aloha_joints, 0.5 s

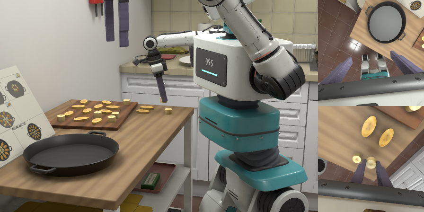R joints 82 135 -87 111 92 -98 -9, 56 -600 60, -22 6 -97, -27 -96 0, 32. L joints 147 -14 -135 38 -15 109 -140, 439 -19 405, 0 0 -100, 0 -100 0, 128. Torso joints 342. Base. Camera 804 1228 556, -36 -90 -26, -93 37 -1
[2.572, -0.236, -2.365, 0.667, -0.254, 1.896, -2.448, 1.00, 1.426, 2.354, -1.523, 1.933, 1.611, -1.707, -0.150, 0.25, 0.342, 0.000, 0.000, 0.000]

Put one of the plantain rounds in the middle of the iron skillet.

[2.569, -0.240, -2.365, 0.653, -0.254, 1.905, -2.450, 1.00, 1.274, 2.156, -1.311, 2.105, 1.769, -1.726, 0.240, 0.22, 0.340, 0.000, 0.000, 0.000]
